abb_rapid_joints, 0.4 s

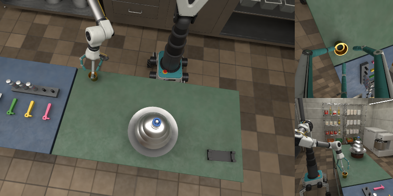R joints 96 104 -123 128 49 -65 85, 368 -584 87, 23 -25 -94, 63 -70 34, 72, tips 0 -42 200, 37 21 199, -36 22 199. Torso joints 375. Base. Camera 913 -261 1105, -35 3 -93, -3 100 5
MoveAbsJ [95.6,103.8,-122.9,128.0,48.7,-65.2,85.0], vmax, fine, tool0;
g_MoveTo 71.7;
Set_thumb [0.0,-42.2,199.5];
Set_index [36.5,20.9,199.0];
Set_middle [-36.5,21.6,199.0];
Set_torso [375.5];
Set_base [0.0,0.0,0.0];

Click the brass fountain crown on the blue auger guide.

MoveAbsJ [94.7,102.9,-124.6,126.9,47.0,-63.1,86.5], vmax, fine, tool0;
g_MoveTo 71.9;
Set_thumb [0.0,-42.3,199.3];
Set_index [36.1,20.5,199.0];
Set_middle [-36.0,21.3,199.1];
